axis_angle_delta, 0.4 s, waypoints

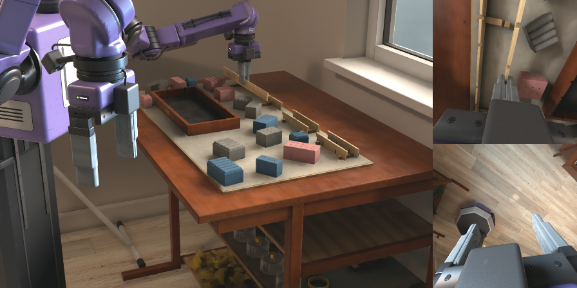R 477 -488 319, 0 0 -100, 0 -100 0, 94. L 236 743 74, 0 1 -100, -71 -71 -1, 3. Base. Camera 929 -1200 679, -35 86 -37, 93 38 -1

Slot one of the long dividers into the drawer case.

right position: 0.0 -0.1 0.0; rotation: 0.64 -0.76 0.04 0.1
left position: -6.7 -16.1 1.5; rotation: -0.88 0.47 -0.05 0.5; gripper: 0.0
base: 0.0 0.0 0.0
